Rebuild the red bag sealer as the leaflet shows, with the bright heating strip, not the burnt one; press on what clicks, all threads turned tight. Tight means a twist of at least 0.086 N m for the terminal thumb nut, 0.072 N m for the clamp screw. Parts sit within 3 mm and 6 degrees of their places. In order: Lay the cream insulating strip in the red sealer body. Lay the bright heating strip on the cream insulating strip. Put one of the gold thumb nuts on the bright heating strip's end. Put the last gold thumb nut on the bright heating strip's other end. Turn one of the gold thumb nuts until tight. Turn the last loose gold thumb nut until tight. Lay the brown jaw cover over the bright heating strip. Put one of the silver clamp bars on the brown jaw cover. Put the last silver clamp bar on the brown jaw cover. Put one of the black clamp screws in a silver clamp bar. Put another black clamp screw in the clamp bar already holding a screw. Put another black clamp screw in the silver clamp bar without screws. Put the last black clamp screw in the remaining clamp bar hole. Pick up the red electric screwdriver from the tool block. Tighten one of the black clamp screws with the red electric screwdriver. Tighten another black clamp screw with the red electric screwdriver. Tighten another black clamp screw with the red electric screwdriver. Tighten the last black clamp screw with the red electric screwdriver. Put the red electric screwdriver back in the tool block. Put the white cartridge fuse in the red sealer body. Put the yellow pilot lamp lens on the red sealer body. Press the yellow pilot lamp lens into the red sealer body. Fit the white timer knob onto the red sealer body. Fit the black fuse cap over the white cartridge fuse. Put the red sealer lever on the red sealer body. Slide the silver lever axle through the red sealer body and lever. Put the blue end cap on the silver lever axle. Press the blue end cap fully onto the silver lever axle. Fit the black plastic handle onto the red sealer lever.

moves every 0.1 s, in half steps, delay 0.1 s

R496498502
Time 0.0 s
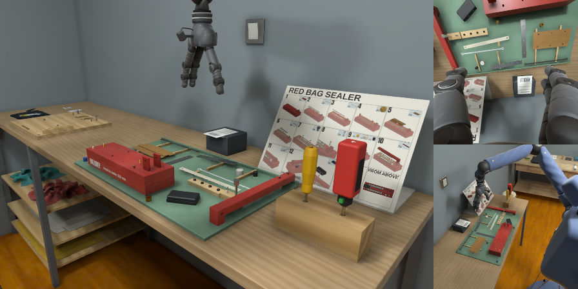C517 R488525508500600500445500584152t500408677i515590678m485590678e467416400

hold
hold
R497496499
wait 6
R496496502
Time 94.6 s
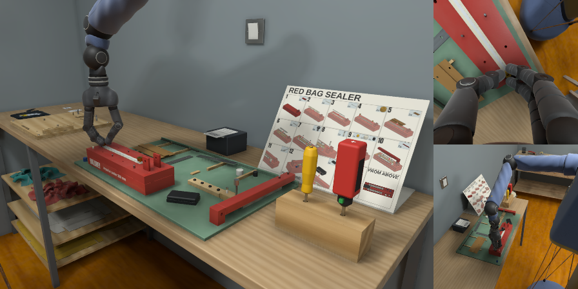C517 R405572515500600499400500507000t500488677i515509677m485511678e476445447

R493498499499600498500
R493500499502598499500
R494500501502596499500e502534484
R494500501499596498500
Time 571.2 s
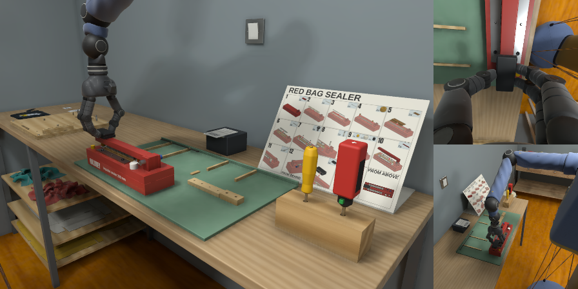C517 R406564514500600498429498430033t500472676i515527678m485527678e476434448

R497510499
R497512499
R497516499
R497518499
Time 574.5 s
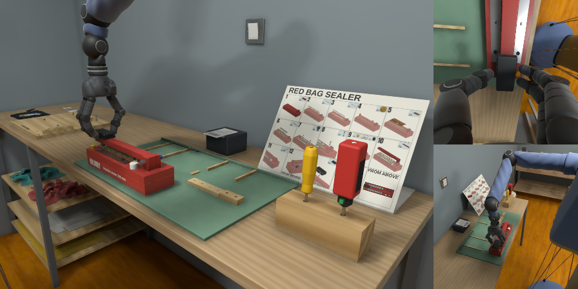C517 R406564514500600498429498430051t500463676i515537678m485536678e476434448

hold
R496496500
R496490500
R498470501e504474498
R498444501
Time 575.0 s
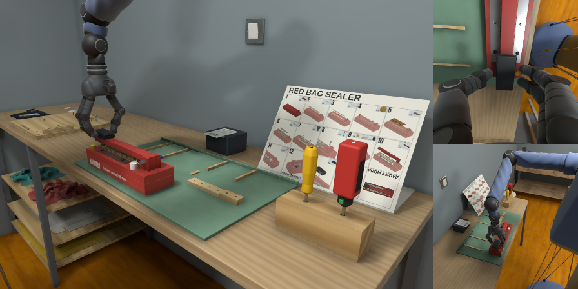C517 R406561514500600498429498430052t500462676i515537678m485537678e477432448

R498442501
R496470502
hold
hold
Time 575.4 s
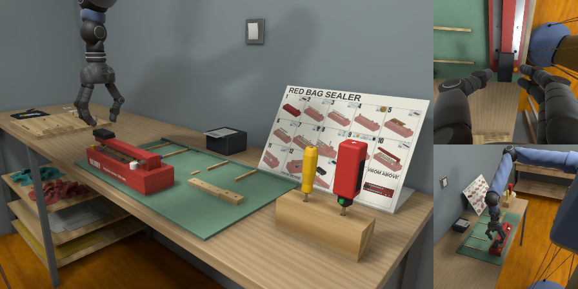C517 R405554514500600498429498430052t500462676i515537678m485537678e477427448

R498498501
hold
R497492499t500495501i500504500m500504500
R498466501t500491501i500509500m500509500e501466502
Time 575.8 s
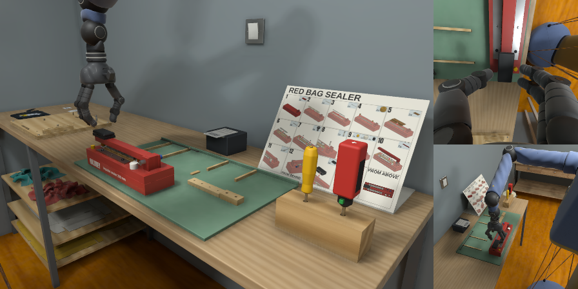C517 R406553514500600498429498430053t500462676i515537678m485537678e477426448

R496436502t500491500e496418506
R496422502e496414502
R496422502e501432493
R497424499e503446488
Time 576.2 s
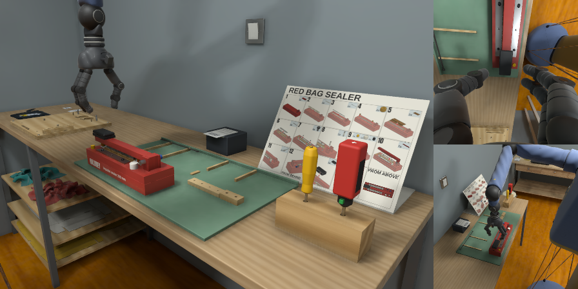C517 R405538514500600498429499430069t500453676i515545678m485545678e477410448

R498428501e500434489
R498456501e496448495
hold
hold
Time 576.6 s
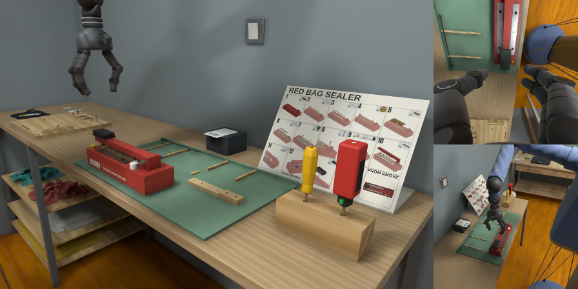C517 R405529514500600498429499430070t500453676i515545678m485545678e476400447

hold
hold
hold
hold
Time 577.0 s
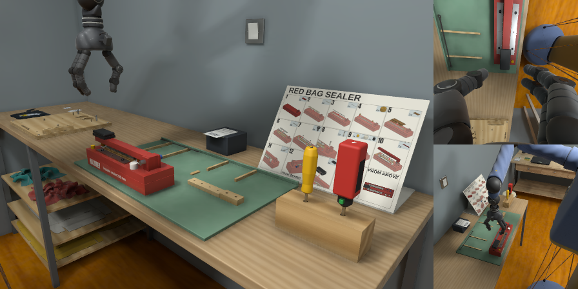C517 R406529514500600498429498430070t500453676i515545678m485545678e476400447

hold
hold
hold
hold
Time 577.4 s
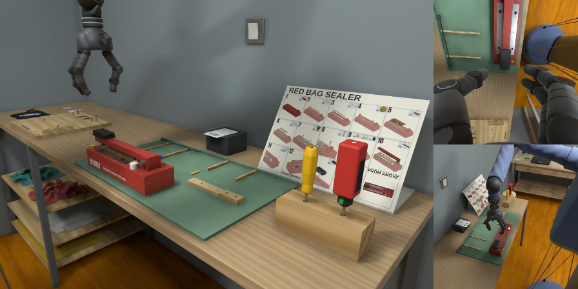C517 R406529514500600498429498430070t500453676i515545678m485545678e476400447

hold
hold
hold
hold
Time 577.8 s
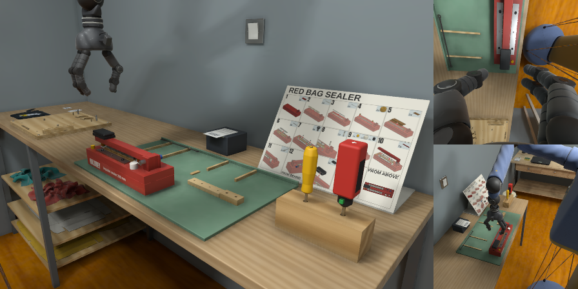C517 R406529514500600498429498430070t500453676i515545678m485545678e476400447

done
